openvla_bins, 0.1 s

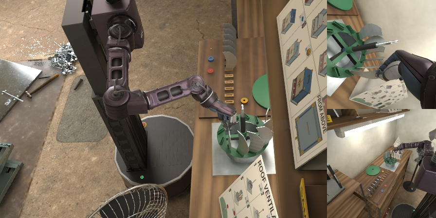R 228 67 1366, 16 92 34, 97 -10 -20, 0, tips 13 33 105, 14 43 105, 5 37 55, -8 35 48, -18 34 44. Base. Camera 1356, -18 -61 -77

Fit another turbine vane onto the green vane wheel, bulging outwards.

128 129 130 128 128 128 0 128 128 128 128 128 128 128 128 128 128 128 128 128 128 128 128 128 128
